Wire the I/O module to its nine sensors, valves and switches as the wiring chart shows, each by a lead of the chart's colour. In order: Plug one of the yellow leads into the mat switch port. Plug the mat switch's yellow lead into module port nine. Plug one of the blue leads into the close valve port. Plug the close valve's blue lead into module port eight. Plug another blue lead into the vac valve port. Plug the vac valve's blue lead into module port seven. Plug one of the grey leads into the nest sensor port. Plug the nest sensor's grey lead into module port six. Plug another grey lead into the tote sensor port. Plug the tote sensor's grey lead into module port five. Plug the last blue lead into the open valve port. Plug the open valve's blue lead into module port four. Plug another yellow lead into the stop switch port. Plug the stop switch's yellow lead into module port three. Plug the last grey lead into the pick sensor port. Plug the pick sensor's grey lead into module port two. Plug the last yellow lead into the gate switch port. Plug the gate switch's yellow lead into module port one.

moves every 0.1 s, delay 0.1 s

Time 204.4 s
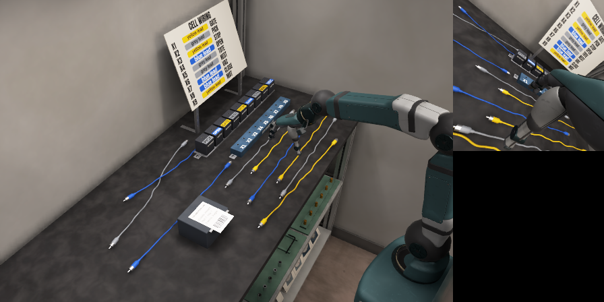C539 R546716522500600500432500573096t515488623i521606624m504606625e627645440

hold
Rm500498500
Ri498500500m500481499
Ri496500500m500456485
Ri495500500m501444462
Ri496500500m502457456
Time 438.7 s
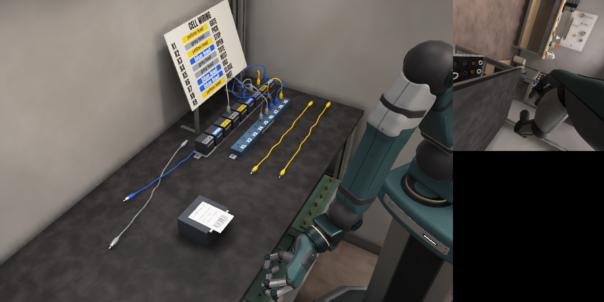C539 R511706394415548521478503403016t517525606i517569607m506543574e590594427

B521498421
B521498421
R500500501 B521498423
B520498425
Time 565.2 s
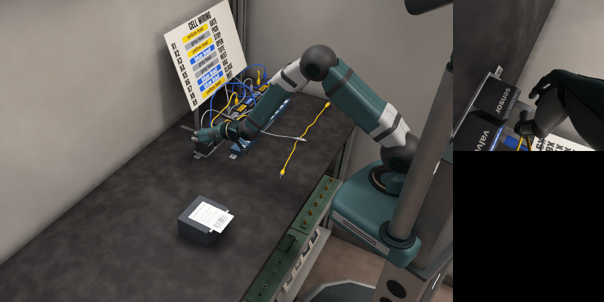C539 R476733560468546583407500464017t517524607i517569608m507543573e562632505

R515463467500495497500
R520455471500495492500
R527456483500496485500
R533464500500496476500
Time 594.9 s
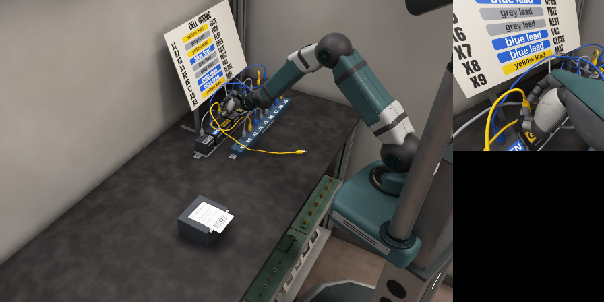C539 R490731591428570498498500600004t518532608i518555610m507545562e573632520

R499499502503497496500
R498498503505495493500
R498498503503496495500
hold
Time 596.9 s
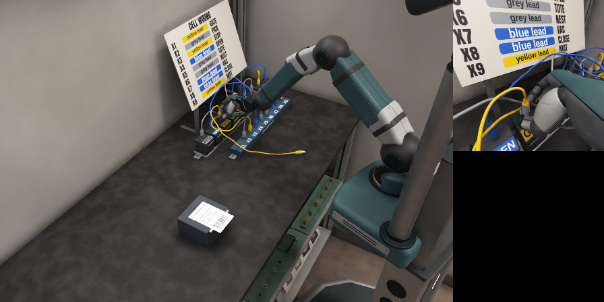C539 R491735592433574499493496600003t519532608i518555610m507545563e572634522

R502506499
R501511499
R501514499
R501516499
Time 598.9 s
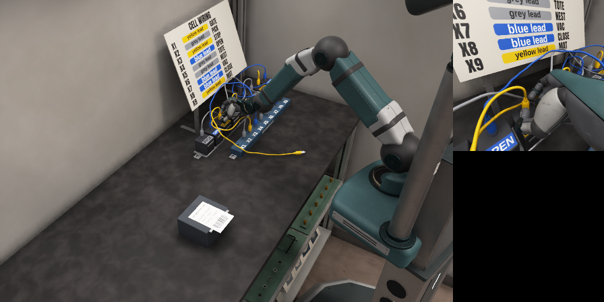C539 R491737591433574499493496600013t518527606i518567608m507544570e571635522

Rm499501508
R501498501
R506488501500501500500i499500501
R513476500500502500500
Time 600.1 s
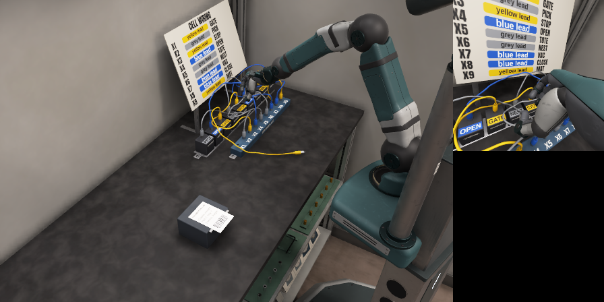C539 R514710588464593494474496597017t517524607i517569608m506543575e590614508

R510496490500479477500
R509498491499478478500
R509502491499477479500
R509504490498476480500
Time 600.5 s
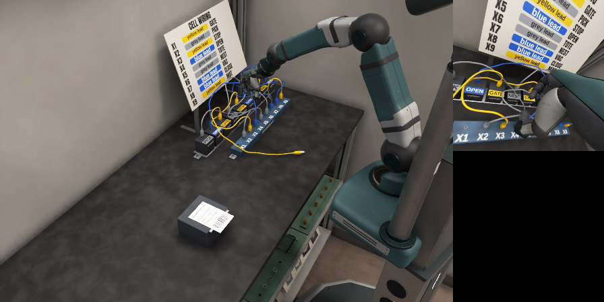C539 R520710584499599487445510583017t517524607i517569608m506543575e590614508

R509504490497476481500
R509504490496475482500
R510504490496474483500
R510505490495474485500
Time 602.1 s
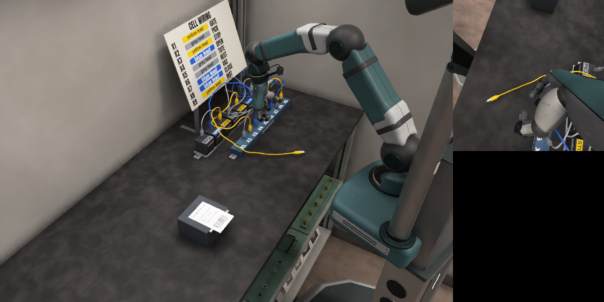C539 R543716566563575520447561441017t517524607i517569608m506543575e578625517

R514506489483475497500
R513508490483476498500
R514515490482476499500
R514522490480477499500
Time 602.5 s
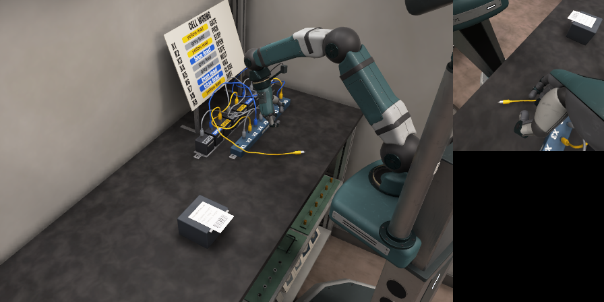C539 R549721562557578523477543413017t517524607i517569608m506543575e576628519

R513528491481480500500
R511532492483483501500
R511534493484485502500
R510534494485487502500
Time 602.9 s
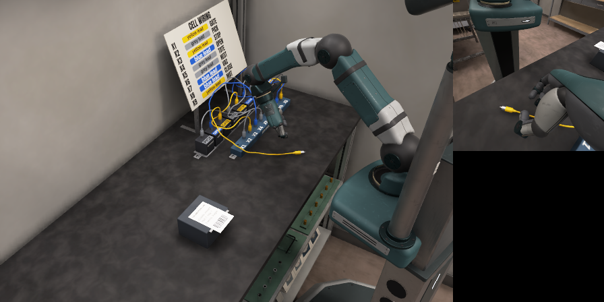C539 R553732559552584518500521402017t517524607i517569608m506543575e573634523

R509533494486488503500
R508531494487489503500
R505519496491493502500
R502507499
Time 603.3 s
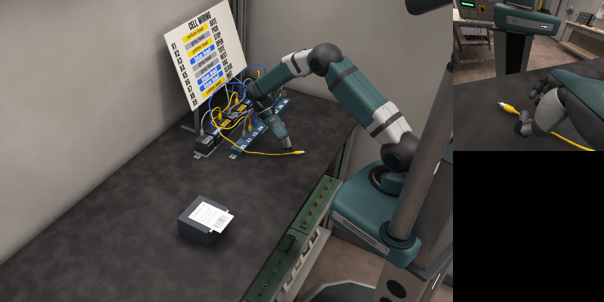C539 R557746556547588508517501401017t517524607i517569608m506543575e570643528

hold
hold
R511506502501503500500
R521514503500505500500
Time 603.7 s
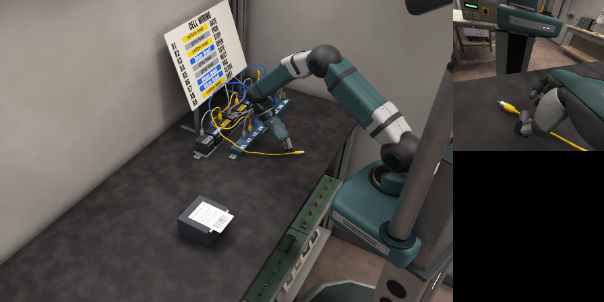C539 R558748556546588508516500401017t517524607i517569608m506543575e570644530

R522517503500505500500
R516518502500504500500
R509518500
R505516500500501500500
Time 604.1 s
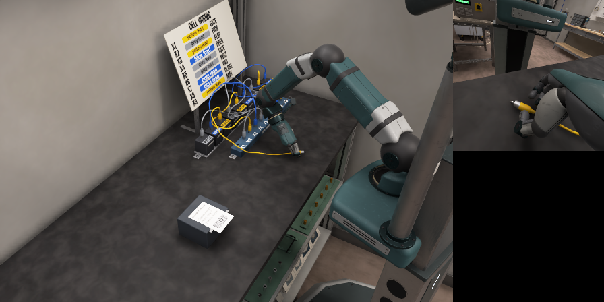C539 R566755557547588504510499401017t517524607i517569608m506543575e573647534

R502509500
hold
R500502500
hold
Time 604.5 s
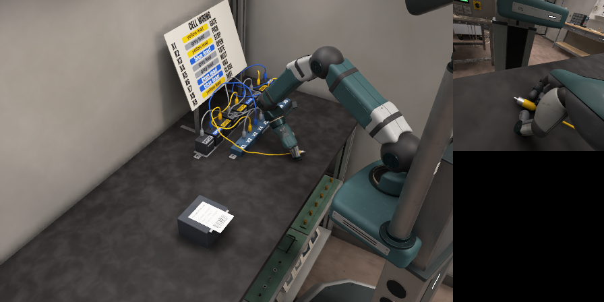C539 R566757557547588504510500400017t517524606i517569608m506543575e573648534

hold
Rt500504500i501495500
hold
hold
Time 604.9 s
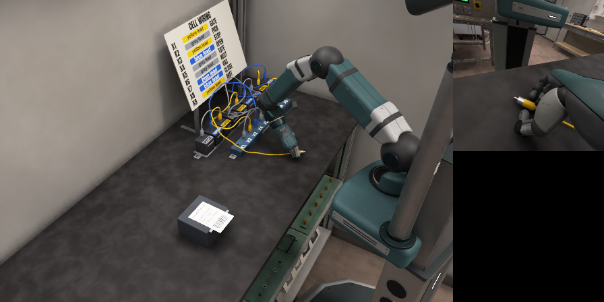C539 R566757557547588504510500400013t518526606i518566607m506543574e573648534

Ri500495500
Rt499502500
Rt499502501i500496501
Rt500503501i501496501
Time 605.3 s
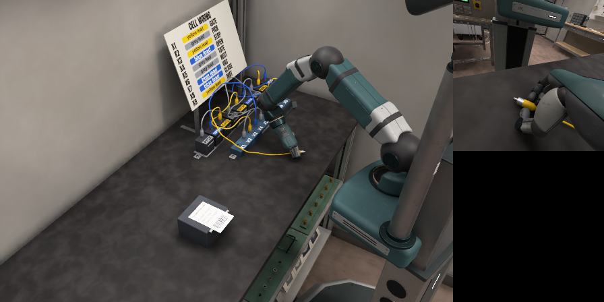C539 R566757557547588504510500400008t518529606i518561607m506543574e573649534

Rt500504500i501496500
Rt500504500i501495500
Rt499504500i500495500
Rt500502499i500497499
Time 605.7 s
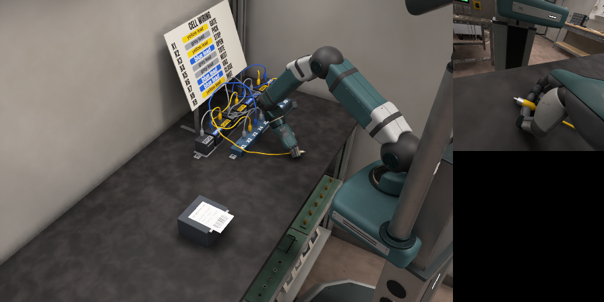C539 R566757557547588504510500400003t518532606i519557608m506543574e573648534

Rt500509496i501492495m500500497
Rt501515492i503487491
R500501500t501516491i503485490m500500497
R500499500t501517491i503484490m500500497
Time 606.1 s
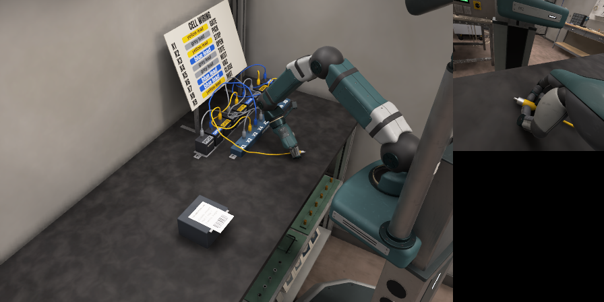C539 R566758557547588504510500400001t518534605i519556607m506544572e573649534

R500493500m500500497
R500485500t502514493i503485492m500500497
R500475500t501510495i501489494m500500497
R500471500t501506497i501492496m500500497
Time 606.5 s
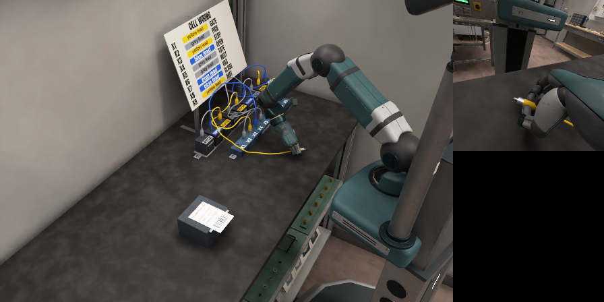C539 R566751557546588504510500400001t518534606i518557608m506544568e574644533

R500480499m500500497
Rm500500497
Rm500500497
hold
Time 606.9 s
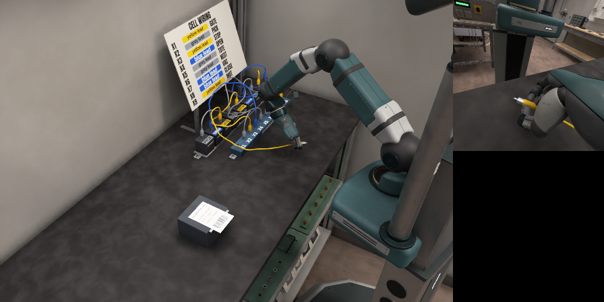C539 R566746557547588504510500400001t518534606i519557608m506544564e575641531

hold
R498473501511504503500m500501499
R495448501521508506500
R491443497526509509500t501508496i502491495
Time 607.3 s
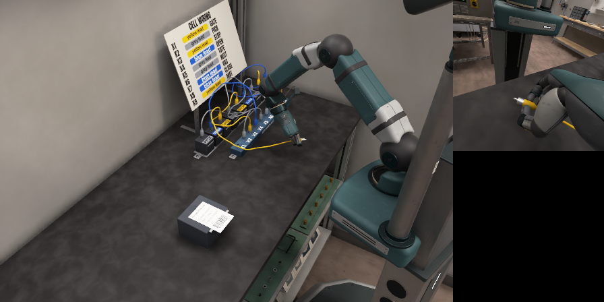C539 R565736558543589515504515401002t518534606i519557608m506544563e580630524

R485456495526510511500t501509495i502489494
R479472494526510513500t501509496
R476483492525509515500t501507497i501491496
R474489491523509517500t501508496i502490495
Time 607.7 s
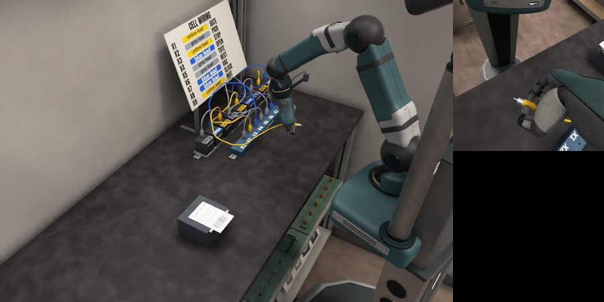C539 R556722556531584544484550415002t518534606i519557608m506545563e590612505

R473492492522509519500t501510494i502488493
R473494492520510521500t501512493i501487491
R473494490519510523500t502514492i501485490
R472495489517510525500t502516491i502484489
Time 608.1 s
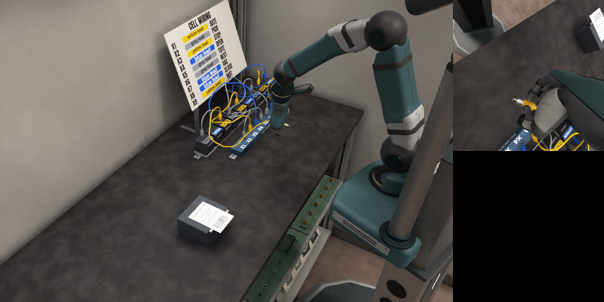C539 R543718553514575565454563437001t518534606i520556608m506545563e598606492

R470495489515509526500
R470495489512509527500
R470495489510508528500
R470497492509507529500
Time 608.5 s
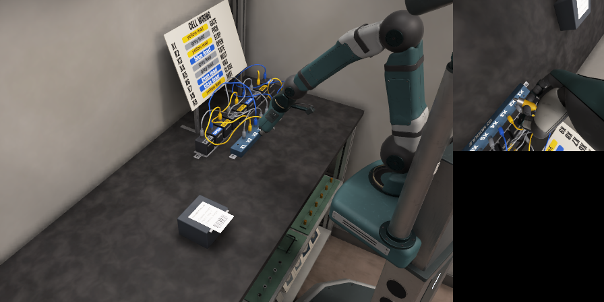C539 R531716549497564577424549457001t518534606i519556608m506545563e602604486

R468501496508507530500
R464509508506507529500
R461518520505507527500
R465527528504506522500
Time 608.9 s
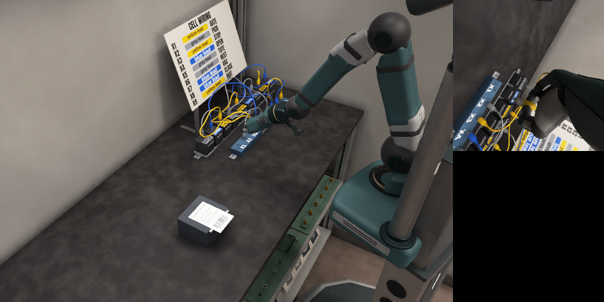C539 R516718553482552584406516470001t518534606i519556607m506545563e590608493

R472532530503505516500
R483533524502504510500
R492533517502502505500
R497532512501502502500
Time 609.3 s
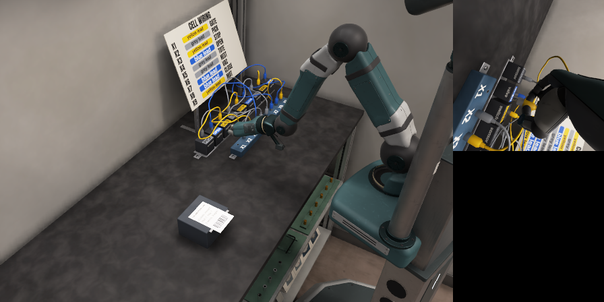C539 R507731563479546586403500476001t518534606i519556607m506545563e574622506

R500528508t503515492i503485491
R501517504t502511494i502489494m500501499
R501507501t502507496i501493496
R501501500
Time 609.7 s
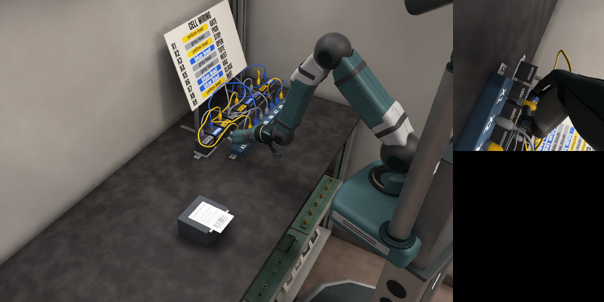C539 R507739566480546587403500477002t518534606i519556608m506545562e569628511

Ri501492496
Rm500500501
hold
hold
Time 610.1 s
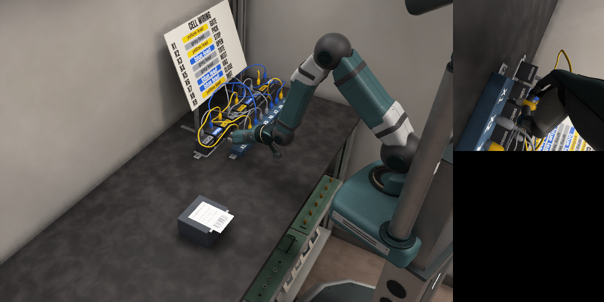C539 R507739566480546587403500477002t519534606i519557608m506546562e569628511

hold
hold
R499505500
R498509500
